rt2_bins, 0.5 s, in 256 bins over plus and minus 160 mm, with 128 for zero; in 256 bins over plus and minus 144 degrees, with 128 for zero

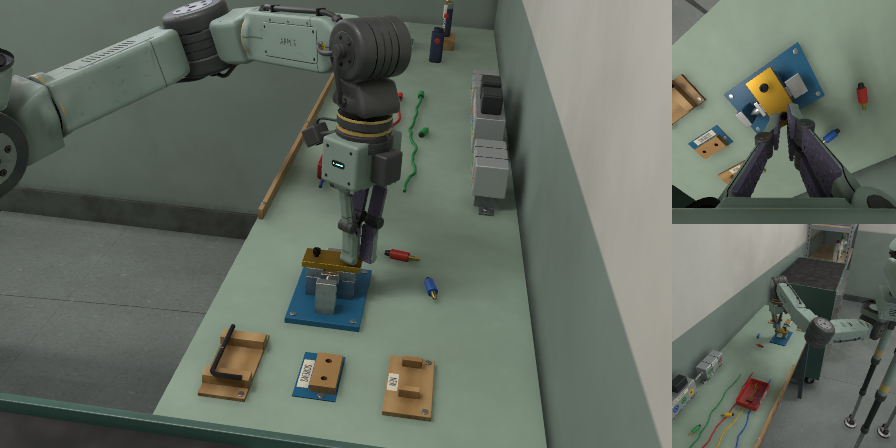R 695 0 74, 0 0 -100, 61 79 0, 8. Base. Camera 691 -897 543, -2 90 -44, 100 5 6

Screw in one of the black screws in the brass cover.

0 123 126 128 128 128 73 243 128 128 128
